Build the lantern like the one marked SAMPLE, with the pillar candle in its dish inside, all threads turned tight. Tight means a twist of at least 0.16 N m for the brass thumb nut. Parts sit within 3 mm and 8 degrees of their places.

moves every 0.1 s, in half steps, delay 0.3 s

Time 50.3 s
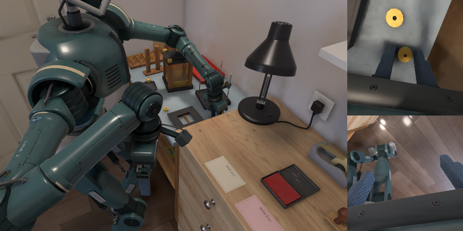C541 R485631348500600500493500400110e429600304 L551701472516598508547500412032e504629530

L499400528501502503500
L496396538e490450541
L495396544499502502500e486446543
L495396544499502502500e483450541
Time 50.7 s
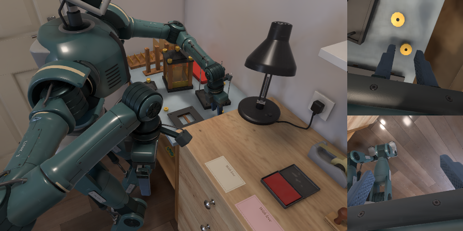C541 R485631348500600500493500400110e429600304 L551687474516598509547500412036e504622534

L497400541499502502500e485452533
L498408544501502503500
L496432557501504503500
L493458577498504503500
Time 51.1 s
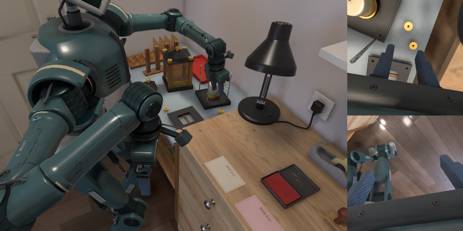C541 R485631348500600500493500400110e429600304 L550665483515599507546500411036e500611543

L490480596498504503500
L490488606499504504500
L492490612499506504500
L492492612498506503500
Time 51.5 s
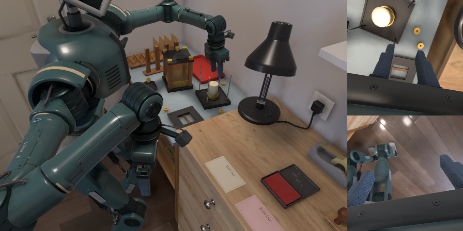C541 R485631347500600500493500400110e430600304 L548652496513599506544500410036e492607552

L491492609498506503500e440486540
L490492599499504504500
L494492575501502503500
L495496547
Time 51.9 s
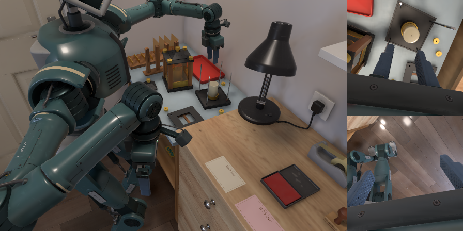C541 R485631347500600500493500400110e430600304 L546650519510599504540499408036e479605562

L499498521500502500500
L500500507
hold
hold
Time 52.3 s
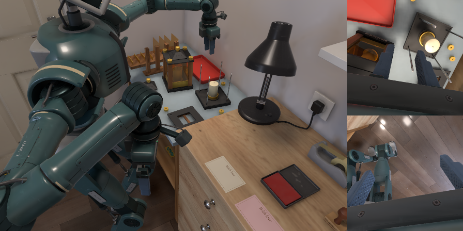C541 R485631348500600500493500400110e429600304 L544649533508600503538500408036e474604565

hold
B499496505
B499488512
B498480521
B497473528
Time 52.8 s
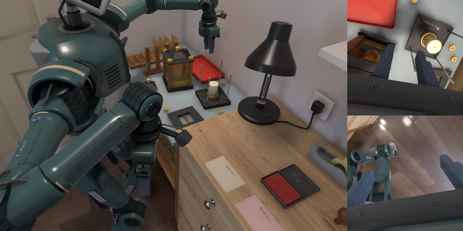C541 R485631348500600500493500400110e430600303 L544649533509600503538500407036e473604565

B496469533
B496467534
B497469533
B497472529
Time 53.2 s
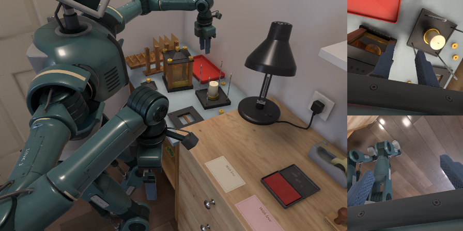C541 R490631343500600500500500400110e438600294 L537649532508600504544500410036e462604558

B498479523
B499486515
hold
hold
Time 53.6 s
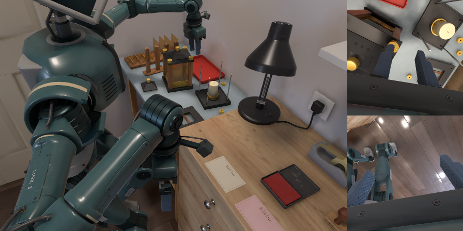C541 R496631337500600500509500400110e449600284 L526649530508600505552500414036e449604549

hold
hold
hold
L499500502500498500500
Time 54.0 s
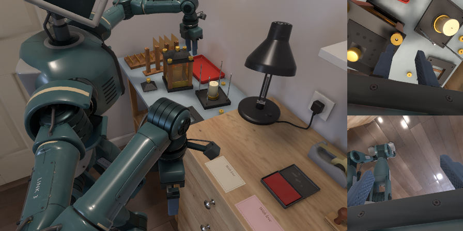C541 R498631336500600500511500401110e450600283 L524649529508600505553500415036e448604548

L496496514500490500500
L492494531499480502500
L484490557498460503500
L478490581498444503500
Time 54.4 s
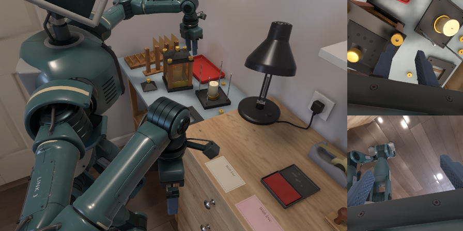C541 R498631336500600500511500401110e450600283 L524649530508600505554500416036e448604549

L473496600498430503500
L470506607496426502500
L469516609496424502500
L472522606496426502500
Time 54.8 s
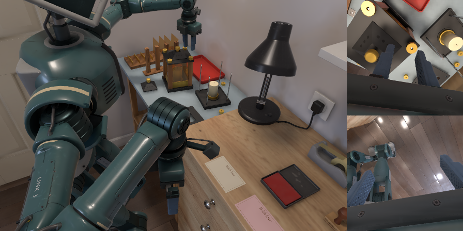C541 R498631336500600500511500401110e450600283 L520647543505600505578500437036e443603550

L473526604496426502500
L473526604494426501500
L473526600496430499500
L477522590496436499500
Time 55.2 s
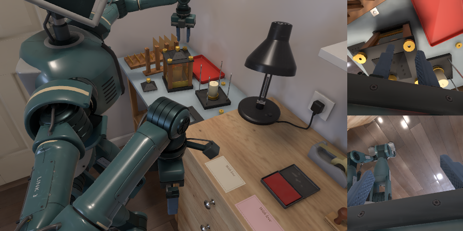C541 R498631336500600500511500401110e450600283 L514650562501600504598500480036e440604550

L483518566498452499500
L490512541500470500500
L496506521500486500500
hold
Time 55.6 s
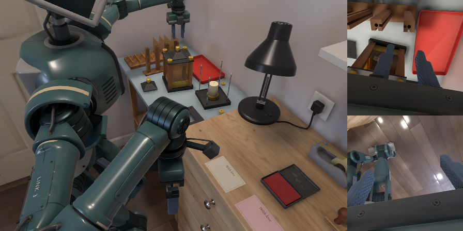C541 R498631336500600500511500401110e450600283 L508655585500600499594501535036e442605550

hold
L501498498
hold
hold
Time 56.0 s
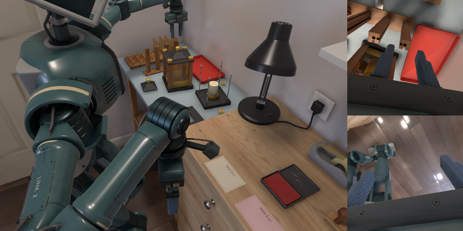C541 R498631336500600500511500401110e450600283 L507657589500600499590501544036e443605550

L497512501
L497524501503502499500
L497534501e493500503
L499538502
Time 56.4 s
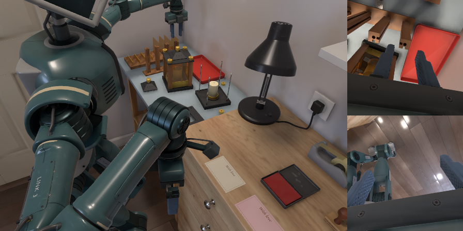C541 R498631336500600500511500401110e450600283 L507656589500600499590500544036e443605550

L499540502
L500540500
L500532500
L500526500
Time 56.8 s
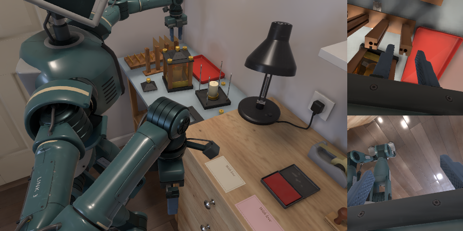C541 R498631336500600500511500401110e450600283 L506664589500600501590500543036e442606550

L500516500
hold
hold
L500500500500500500476
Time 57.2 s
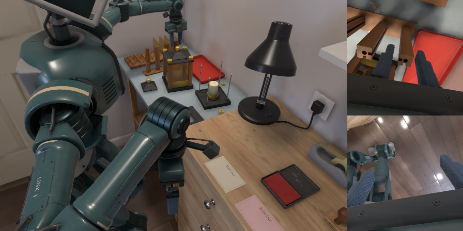C541 R498631336500600500511500401110e450600283 L506670589500600501590500543036e443608550

hold
hold
hold
hold
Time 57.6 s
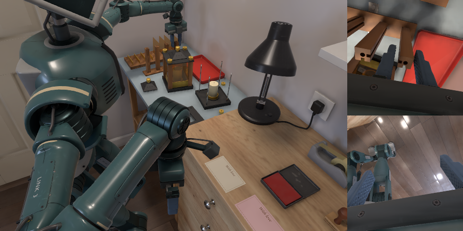C541 R498631336500600500511500401110e450600283 L506670589500600501590500543022e443608550

hold
hold
L500500500500500500490
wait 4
L500486500
L500470500
L502444497
L508428491500502500500
L523426472500504500500
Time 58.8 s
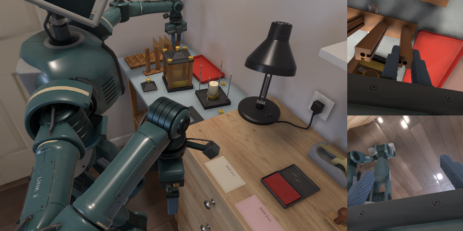C541 R498631336500600500511500401110e450600283 L506669589500600501590500543019e442607550

L539436451499504502500
L554448435499506502500
L561454428500506500500
L564458425500506500500
